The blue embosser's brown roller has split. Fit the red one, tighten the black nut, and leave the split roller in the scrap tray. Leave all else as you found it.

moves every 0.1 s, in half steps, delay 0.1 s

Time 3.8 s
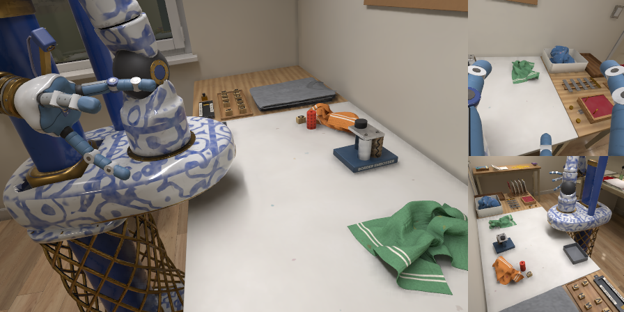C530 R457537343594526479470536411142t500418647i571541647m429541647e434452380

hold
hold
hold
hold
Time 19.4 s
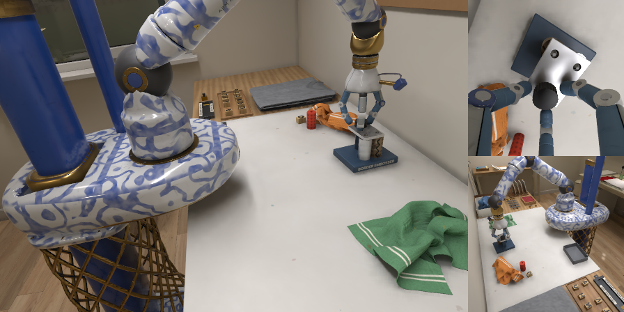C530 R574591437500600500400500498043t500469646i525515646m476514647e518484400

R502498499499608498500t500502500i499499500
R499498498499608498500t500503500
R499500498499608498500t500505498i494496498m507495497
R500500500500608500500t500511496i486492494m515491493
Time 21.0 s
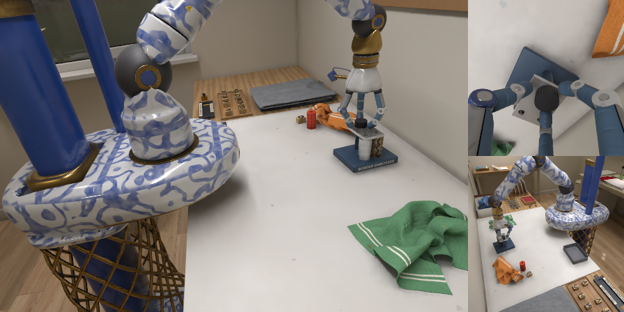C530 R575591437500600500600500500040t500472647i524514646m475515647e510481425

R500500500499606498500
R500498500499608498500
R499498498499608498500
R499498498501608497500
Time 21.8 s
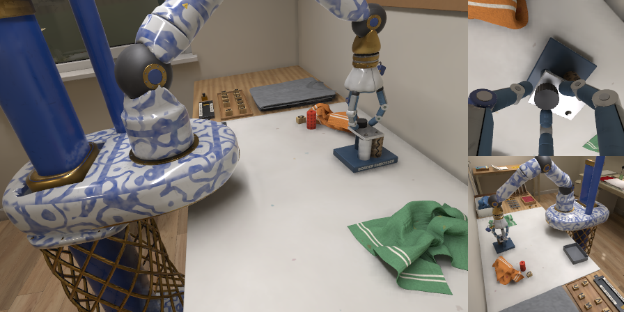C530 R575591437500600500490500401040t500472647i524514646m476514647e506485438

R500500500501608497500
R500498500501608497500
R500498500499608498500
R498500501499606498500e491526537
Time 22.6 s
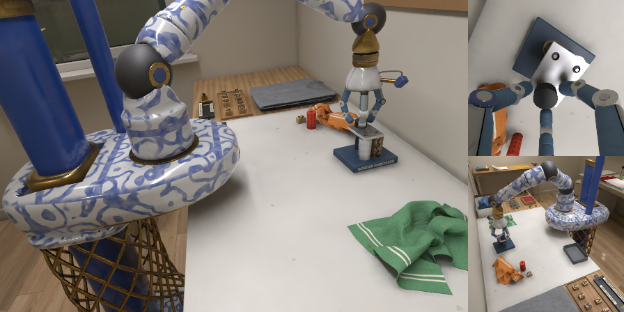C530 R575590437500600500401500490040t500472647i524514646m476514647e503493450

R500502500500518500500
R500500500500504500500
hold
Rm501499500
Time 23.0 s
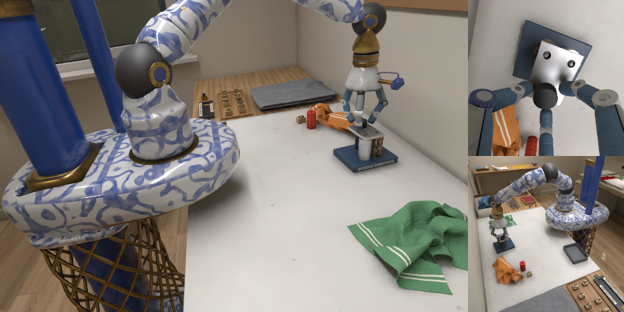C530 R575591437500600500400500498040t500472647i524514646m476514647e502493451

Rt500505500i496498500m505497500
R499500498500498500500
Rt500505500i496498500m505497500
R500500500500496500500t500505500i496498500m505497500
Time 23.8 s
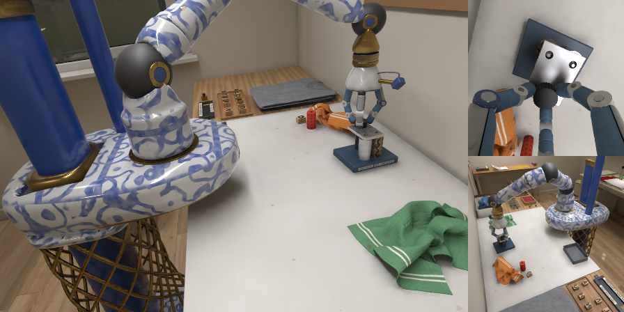C530 R575591437500600500401500488028t500477646i519512647m482510647e503493450

R499498498501436502500t500512496i486491493m515492493
R499498498499412503500t500509497i490492495m512495494
R500498500499398503500t500509496i489491494m513495493
R500498500501392502500t500511495i488490493m515494492
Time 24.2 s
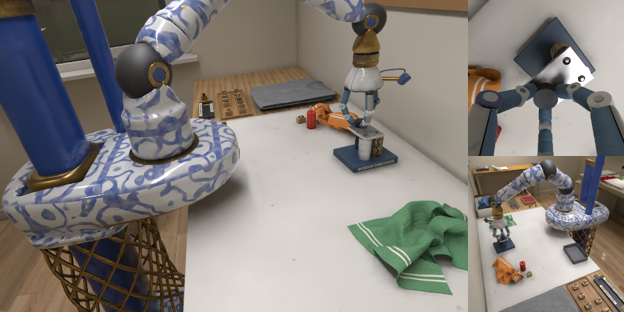C530 R575591437500600500424499435026t500478646i518512646m483509647e504489446

R500498500501392502500t500512495i486489492m516493492
R499498498501392502500i485489491m517492491
R500498500501392502500e507486477
R500498500501392502500
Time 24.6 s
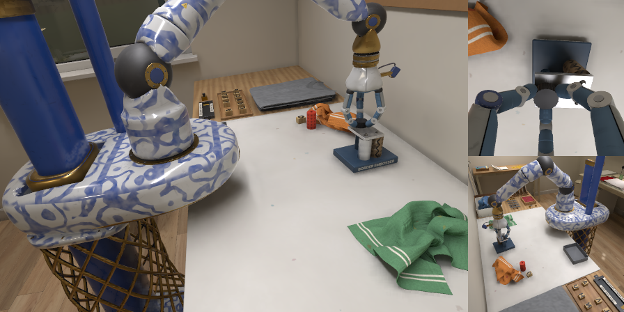C530 R575591437500600500493500400026t500479646i518512646m483510646e506485440

R500498500499392503500
R500498500499392503500
R500498500501392502500
R500498500501392502500i486488492
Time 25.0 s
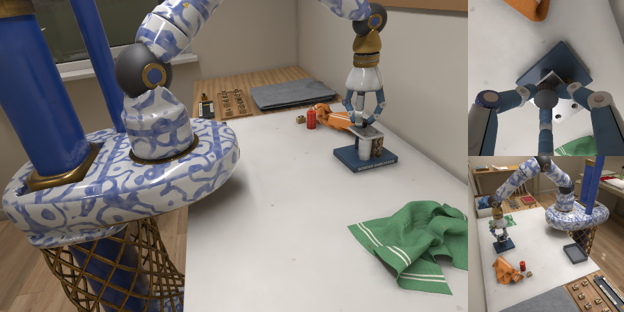C530 R575590437500600500566500425025t500479646i518512646m483510646e508483434

R498500501501392502500
R498500501501392502500
R498498501501394502500
R498500501499394503500
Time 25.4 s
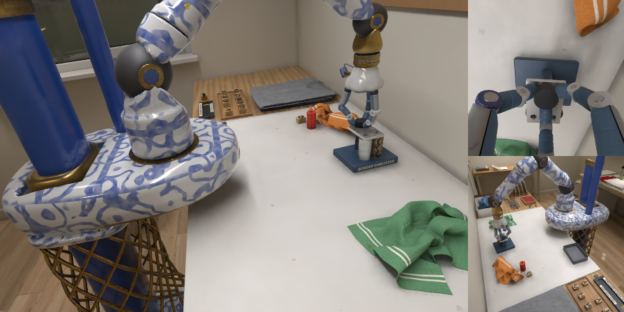C530 R575590437500600500600500494025t500479646i518512646m483510646e510481427

R498500501499392503500
R498500501501392502500
R498500501501392502500
R496500501501392502500
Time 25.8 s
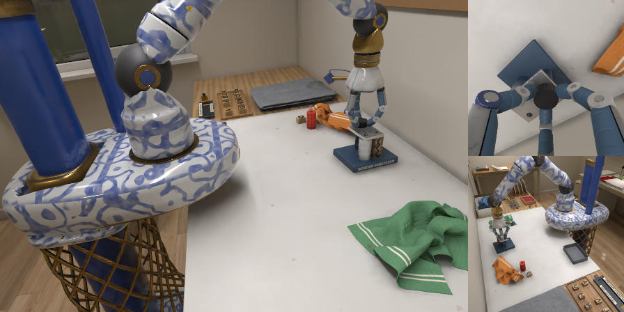C530 R575590437500600500575500566025t500479646i518512646m483510646e512480420

R496500501499392503500i487487492m518493491e505500477
R496500499499394503500
R497500499501394502500
R497500499501392502500
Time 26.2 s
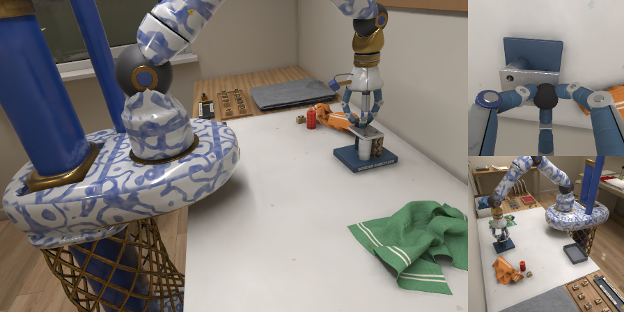C530 R575590437500600500506500600025t500479646i518511646m483510646e513480414

R496500499501392502500
R497500499501392502500
R497500499501394502500
R497500499500392500500
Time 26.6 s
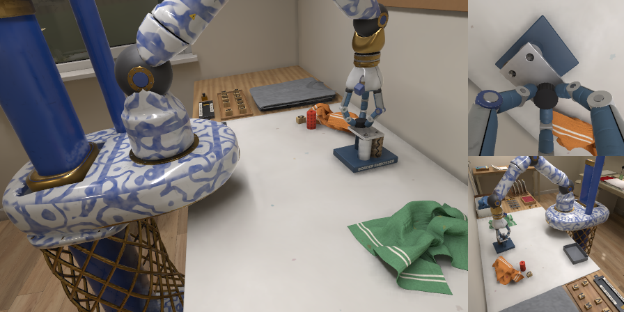C530 R575590437500600500434500575025t500478646i519511646m483510646e516481407

R497500499500392500500
R497500499501394502500
R499500498501392502500
R499500498501392502500e507508477
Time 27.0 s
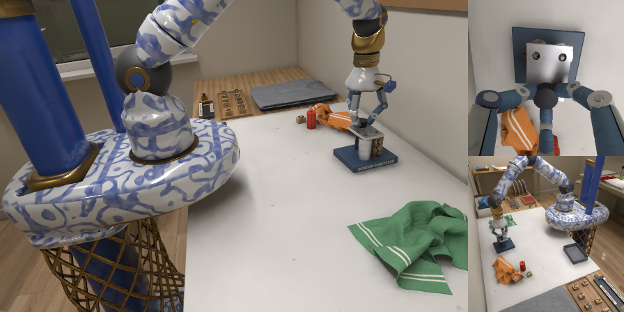C530 R575589437500600500400500505025t500478646i519510646m484510646e518483401

R499500498500406500500
R500500500500426500500e510512472
R500500500500456500500
R500500500500482500500t500510495i487490493m513494493
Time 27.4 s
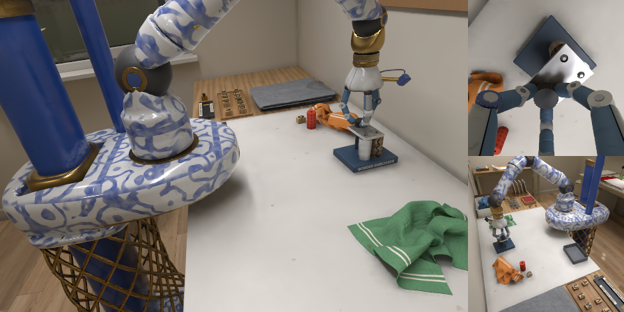C530 R575589436500600500412500453026t500479646i519510646m484510646e519485396

Rt500509496i489491494m512495494
Rt500508497i489492495m511495495
Ri490492495
Rt500504499i495496498m505498498e503508491
R500500500501502502500t500500499i500499500m501500500
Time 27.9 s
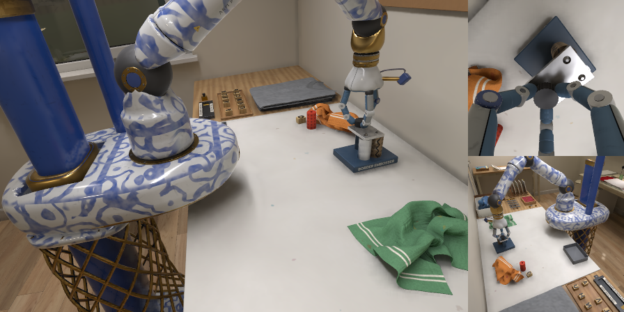C530 R575589437500600500413500451026t500478646i519511646m484510646e519485395

R502500499501504502500t500499500i501500500m499500500
R500500500500506500500t500498500i501501500m499501500e505506490
R500500500500518500500t500498500i502501500m498501500
R499500498500538500500t500497500i502501500m497501500
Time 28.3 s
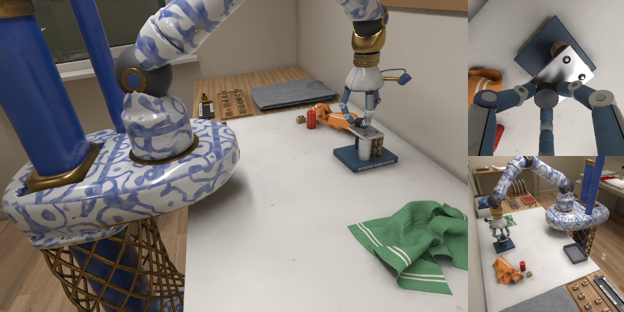C530 R575589437500600500411500455030t500476646i521512647m482512647e520486394

R500500500500564500500t500497500i503502500m497501500
R500500500499588498500i501501500
R500500500499604498500i501501500m496502500
R500500500499608498500
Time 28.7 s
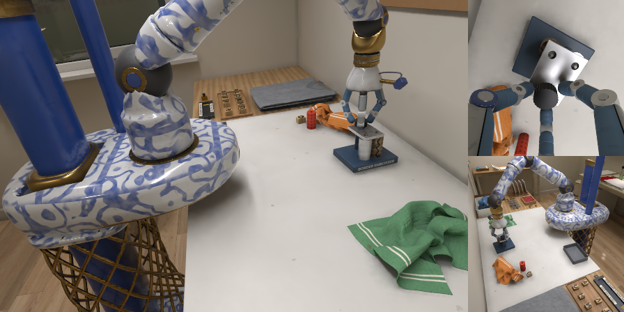C530 R575590436500600500400500505036t500473646i524513647m479513647e518484398

R500500500500608500500t500499500
R500498500500608500500
R499500498500608500500
R500500500499608498500
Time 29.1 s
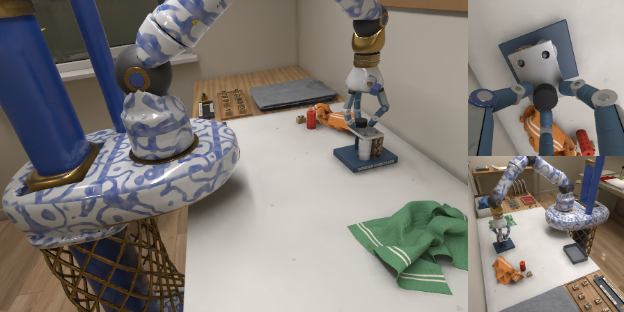C530 R575590437500600500434500575039t500472646i524513647m476514647e517482404

R500498500499608498500
R500498500500608500500
R500500500500608500500
R500500500500608500500
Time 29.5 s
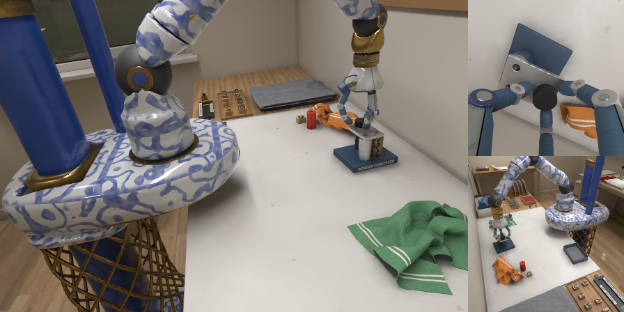C530 R575590437500600500507500600039t500472646i524513647m476514647e515480411

R500500500499608498500
R499500498499608498500
R500500500499608498500
R500500500500606500500
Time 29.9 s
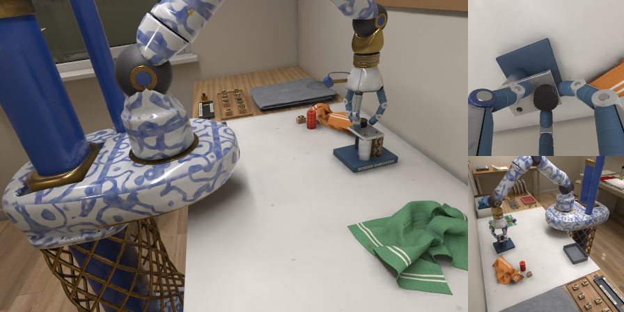C530 R575590437500600500576500565039t500472646i524513647m476514647e512480417

R500500500500608500500
R500500500499608498500
R500498500499608498500
R500498500499608498500
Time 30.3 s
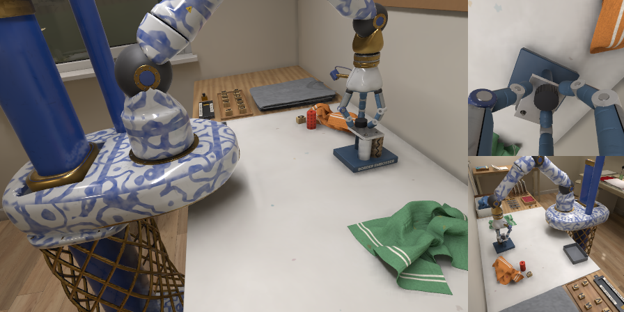C530 R575590437500600500600500492039t500472646i524513647m476514647e511480424

R500500500499608498500
R498500501499608498500
R497500499501608497500
R499500498501608497500
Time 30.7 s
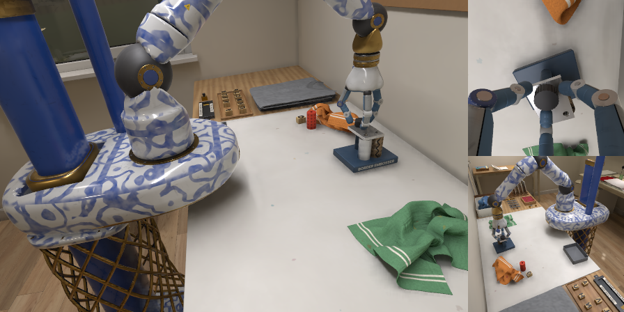C530 R575590437500600500556500417039t500472646i524513647m476514647e509482430

R500500500499608498500
R501500502499606498500
R500500500499608498500
R499500498499608498500
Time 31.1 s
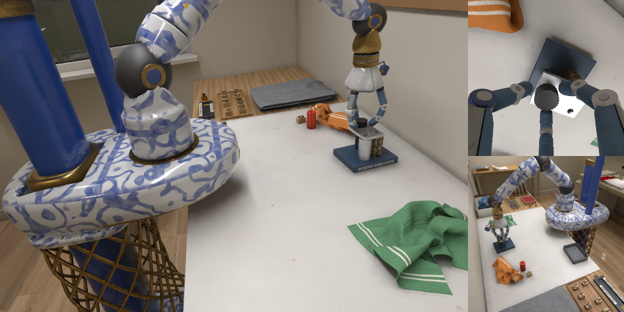C530 R575590437500600500491500400039t500472646i524513647m476514647e507484436

R500498500501608497500
R498500501501608497500
R498500501499608498500e488524540
R500500500499608498500
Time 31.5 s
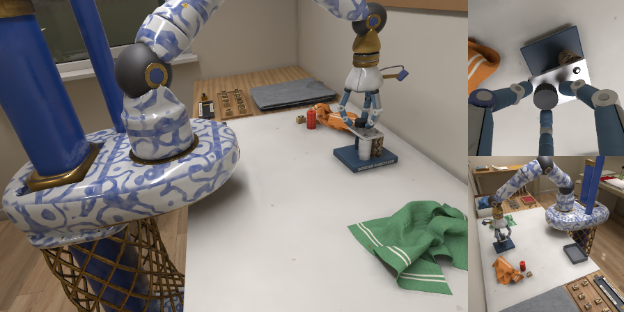C530 R575590437500600500422500437039t500472646i524513647m476514647e505487443

R501498502499594498500
R500500500500572500500
R500500500500544500500
R500500500500520500500
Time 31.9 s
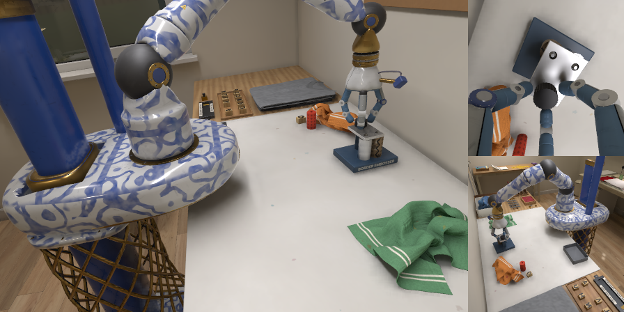C530 R575591437500600500400500494039t500472646i524513647m476514647e503491448

hold
hold
R499500498500498500500t500503500i497498500m503498500
R499500498500496500500t500504500i495498500m505497500
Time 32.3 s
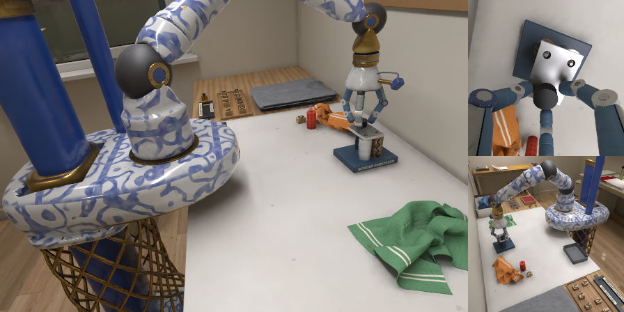C530 R575591437500600500400500498039t500472646i524513647m476514647e503491448

Rt500504500i495498500
R500500500500496500500t500504500i495498500m505497500
R500500500500492500500t500504500i495497500m505497500
R500498500500486500500t500499500i498498500m505497500
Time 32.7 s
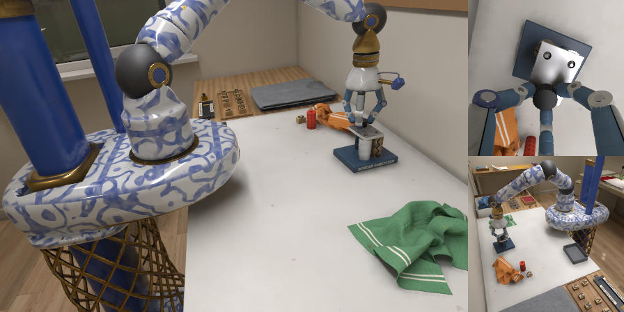C530 R575591437500600500400500495029t500477647i519511647m481511647e504491447

R500500500500470500500t500503499i496497498m505497498
R500500500500452500500t500508497i489493494m511494494
R501500497501426502500t500514494i483489490m516492490
R502500499501404502500m517492490e506486481
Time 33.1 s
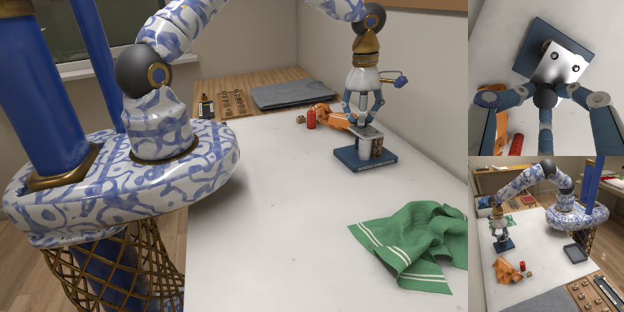C530 R575591437500600500405500469026t500477646i518511647m482509647e504489445

R500498500501394502500m516492491
R500498500498392501500i485488491m517492491
R500498500499392503500
R500498500501392502500
